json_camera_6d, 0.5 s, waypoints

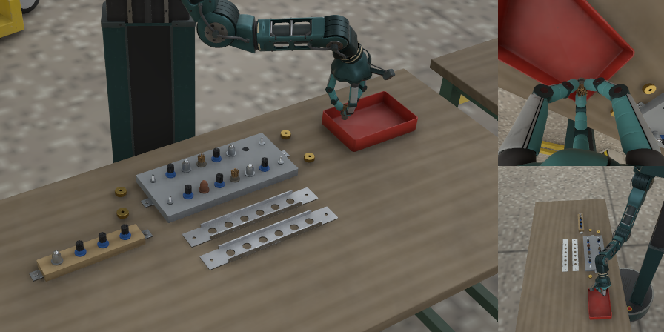R 241 -146 2052, -4 78 63, -79 36 -49, 11, tips 0 -13 153, 12 7 153, -13 7 152. Base. Camera 1229, 4 -78 -63
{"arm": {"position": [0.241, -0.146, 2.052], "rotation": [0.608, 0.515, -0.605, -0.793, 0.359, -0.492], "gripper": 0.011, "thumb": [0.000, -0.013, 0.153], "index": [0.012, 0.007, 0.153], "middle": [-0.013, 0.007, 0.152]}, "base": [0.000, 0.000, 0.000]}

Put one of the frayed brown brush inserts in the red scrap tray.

{"arm": {"position": [0.239, -0.122, 2.070], "rotation": [0.608, 0.515, -0.604, -0.793, 0.360, -0.491], "gripper": 0.000, "thumb": [0.000, -0.012, 0.153], "index": [0.012, 0.007, 0.152], "middle": [-0.012, 0.007, 0.152]}, "base": [0.000, 0.000, 0.000]}
